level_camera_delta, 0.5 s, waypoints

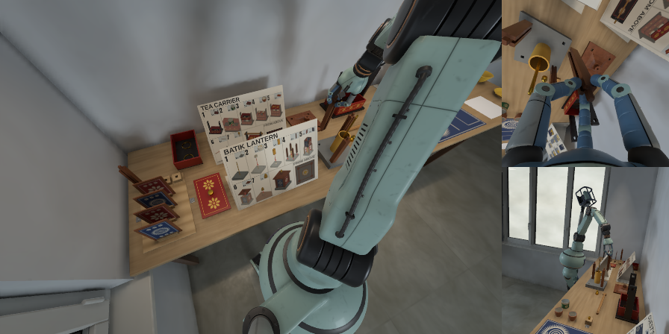R 347 443 607, -8 96 28, -35 -29 89, 19, tips 0 -15 147, 17 8 151, -17 8 151. Base. Head -32 57. Camera 1550, 0 84 54, 100 0 0

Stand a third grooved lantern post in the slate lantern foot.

R526578500500503502486t500504498i489497496m511495496 B500500500 E500500
